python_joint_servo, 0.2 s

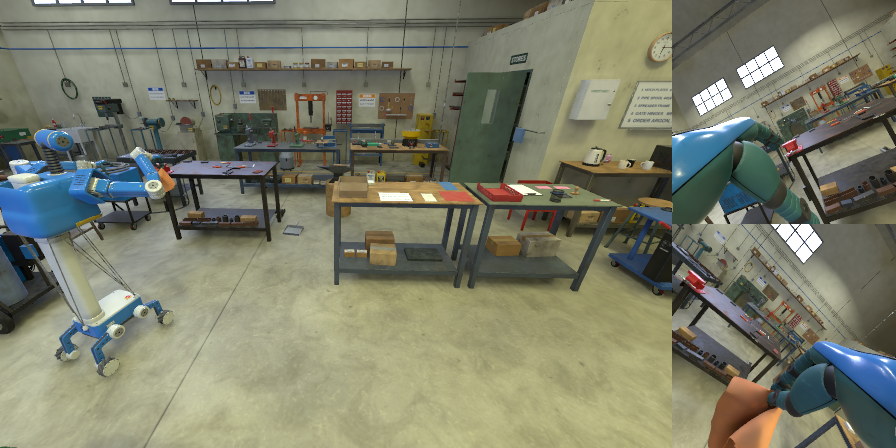R joints 46 69 -8 128 55 -85 46, 558 -241 458, 40 4 -91, 91 8 40, 0, tips 19 38 125, 22 53 126, 8 48 124. L joints 35 98 -33 129 23 -57 104, 597 361 382, 64 -3 -77, -71 -41 -57, 96, tips 15 12 123, 21 -106 124, 4 -106 125. Torso joints 671. Base. Camera -1049 -2106 988, 86 26 -43, 29 -96 0
right.servo_j([0.803, 1.210, -0.146, 2.227, 0.962, -1.491, 0.811])
right.gripper.move(0.000)
right.move_thumb(0.019, 0.038, 0.125)
right.move_index(0.022, 0.053, 0.126)
right.move_middle(0.008, 0.048, 0.124)
left.servo_j([0.606, 1.710, -0.580, 2.247, 0.394, -0.992, 1.810])
left.gripper.move(0.096)
left.move_thumb(0.015, 0.012, 0.123)
left.move_index(0.021, -0.106, 0.124)
left.move_middle(0.004, -0.106, 0.125)
torso.move(0.671)
base.move(0.000, 0.000, 0.000)

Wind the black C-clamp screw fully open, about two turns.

right.servo_j([0.804, 1.209, -0.149, 2.224, 0.960, -1.490, 0.810])
right.move_thumb(0.019, 0.074, 0.107)
right.move_index(0.018, 0.028, 0.114)
right.move_middle(0.005, 0.039, 0.119)
left.servo_j([0.608, 1.705, -0.582, 2.244, 0.393, -0.993, 1.806])
base.move(0.066, 0.009, -0.017)
